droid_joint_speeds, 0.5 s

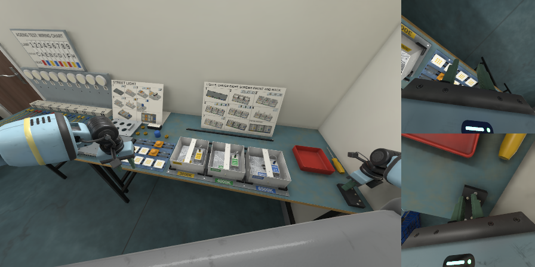R joints 35 74 -42 50 90 -68 -41, 311 -735 34, 0 1 -100, 17 -98 -1, 16. L joints 104 45 -110 99 -92 73 -116, 474 251 159, 3 3 -100, -16 99 2, 42. Torso joints 507. Base. Head -8 42. Camera 111 -12 639, 74 -10 -67, -14 -99 0

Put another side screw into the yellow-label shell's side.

[-0.01, -0.01, 0.00, -0.01, 0.00, 0.02, 0.00, 1.00, 0.00, 0.00, 0.00, 0.00, 0.00, 0.00, 0.00, 0.61, 0.000, 0.000, 0.000, 0.000, 0.00, 0.00]
